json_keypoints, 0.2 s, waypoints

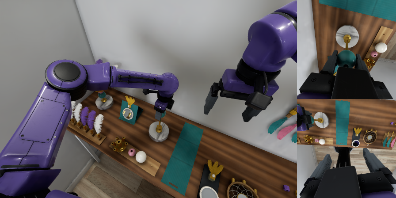R 401 -138 447, 0 0 -100, 0 -100 0, 94. L 539 59 199, 2 8 -100, -97 24 0, 51. Base. Camera 128 20 741, 66 17 -73, 24 -97 0
{"right": {"points": [400.8, -138.3, 567.3, 401.0, -81.3, 447.3, 400.8, -195.3, 447.3]}, "left": {"points": [536.9, 49.4, 318.8, 504.8, 67.2, 199.1, 573.8, 50.1, 199.2]}, "base": [0.0, 0.0, 0.000]}

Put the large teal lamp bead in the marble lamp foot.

{"right": {"points": [400.9, -138.4, 567.3, 401.1, -81.3, 447.3, 400.9, -195.3, 447.3]}, "left": {"points": [528.4, 17.1, 271.9, 506.7, 67.7, 160.1, 571.8, 51.6, 160.3]}, "base": [0.1, 0.0, 0.000]}
